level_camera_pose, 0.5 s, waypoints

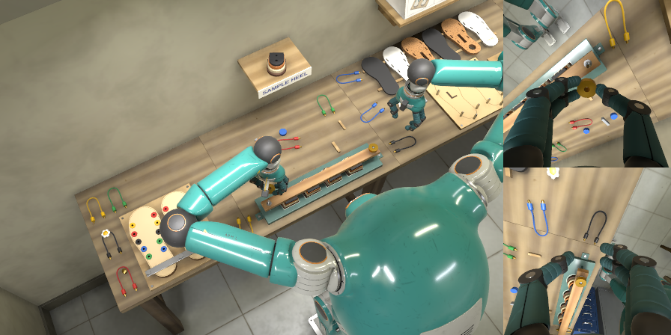R 400 1330 858, 1 100 0, 73 0 -68, 38, tips 0 -28 146, 12 27 147, -12 27 147. L -20 1345 639, 0 100 1, -98 0 21, 20, tips 0 20 145, 12 -17 146, -12 -17 146. Base. Camera 1475, -5 88 47, 100 6 0
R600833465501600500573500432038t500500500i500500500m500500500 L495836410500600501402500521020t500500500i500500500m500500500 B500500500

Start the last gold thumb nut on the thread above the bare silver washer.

L494837408501600500402501521005t500491497i500508497m500508498
